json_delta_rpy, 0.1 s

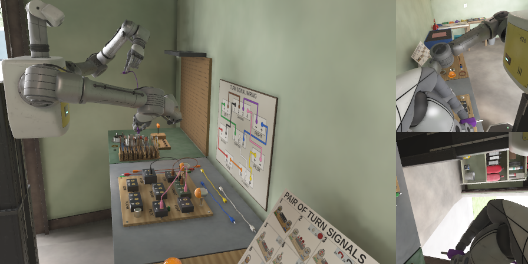R 439 304 236, -18 68 -71, -97 -25 0, 0, tips 17 40 134, 18 62 135, 7 48 71, -11 45 62. L 386 304 542, -46 -8 -88, -17 99 0, 0, tips 17 -39 134, 17 -63 135, 7 -49 67, -11 -46 60. Base. Camera 280 -1316 680, 28 92 -27, 96 -28 3

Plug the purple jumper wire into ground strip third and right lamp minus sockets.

{"right": {"position": {"x": 3.8, "y": -10.8, "z": 0.4}, "rotation": {"roll": -0.2, "pitch": 0.2, "yaw": -2.6}, "middle": {"middle_x": 0.0, "middle_y": 0.5, "middle_z": -0.9}, "ring": {"ring_x": 0.0, "ring_y": 0.6, "ring_z": -1.0}}, "left": {"position": {"x": 6.3, "y": -8.0, "z": -9.0}, "rotation": {"roll": 0.2, "pitch": -1.7, "yaw": -0.1}}}
